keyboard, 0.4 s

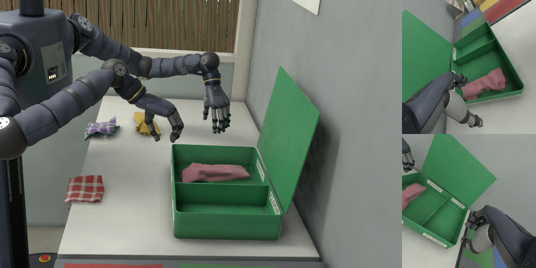R -56 540 1234, 17 98 1, 98 -17 8, 26, tips 15 26 124, 21 67 125, 4 67 125, -12 67 122, -28 69 109. L 87 657 1644, -3 100 8, -37 -8 92, 90, tips 15 6 124, 21 -99 125, 4 -99 125, -13 -99 122, -28 -99 105. Base. Camera 832, 3 39 92, 100 -8 0

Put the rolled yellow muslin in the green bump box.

R> x1 L> a30 r2 w74 q15
